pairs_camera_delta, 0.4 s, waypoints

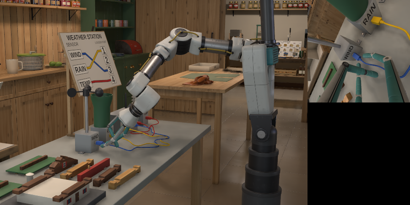R -214 168 1855, -66 63 40, 64 76 -14, 52, tips 0 53 154, 19 11 200, -20 11 200. Base. Camera 1305, 1 -98 -18

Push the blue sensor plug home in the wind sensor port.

position x=+6 y=+0 z=-2 rotation rx=+1.3 ry=-1.3 rz=+3.9 grip=-1 thumb thumb_x=+0 thumb_y=+0 thumb_z=+0 index index_x=+0 index_y=+0 index_z=+0 middle middle_x=+0 middle_y=+0 middle_z=+0
